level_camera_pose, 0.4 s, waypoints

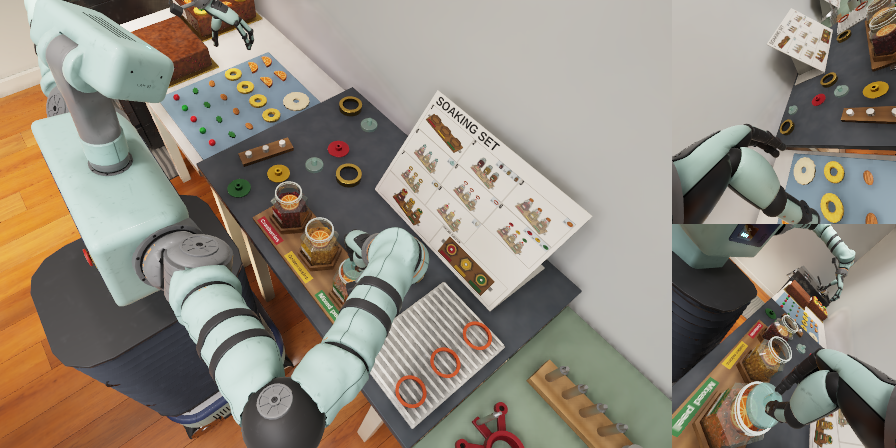R 55 741 384, 0 100 0, -43 0 90, 4, tips 13 27 104, 13 51 105, 6 38 53. L -260 692 1005, 0 100 0, -100 0 7, 75, tips 12 5 104, 18 -83 105, 3 -83 105. Base. Camera 1745, 2 84 54, 100 -2 0
R514685346500600500457500590004t500500500i500500500m500500500 L435673501500600500400500507075t500500500i500500500m500500500 B500500500

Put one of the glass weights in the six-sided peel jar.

R513691346500600500457500590000t501510497i502490497 Lt500501501
